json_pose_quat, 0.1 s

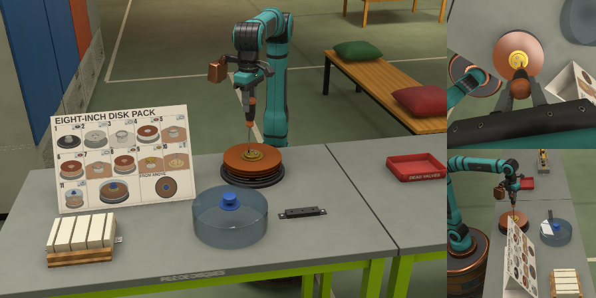R 594 -46 249, 0 0 -100, 93 -38 0, 29. Base. Camera 1937 138 814, -87 -18 -47, -18 98 -3
{"arm": {"position": [0.594, -0.046, 0.249], "rotation": [0.001, -0.830, -0.558, 0.001], "gripper": 0.029}, "base": [0.000, 0.000, 0.000]}

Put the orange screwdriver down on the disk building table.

{"arm": {"position": [0.592, -0.049, 0.248], "rotation": [-0.001, -0.830, -0.557, 0.000], "gripper": 0.019}}
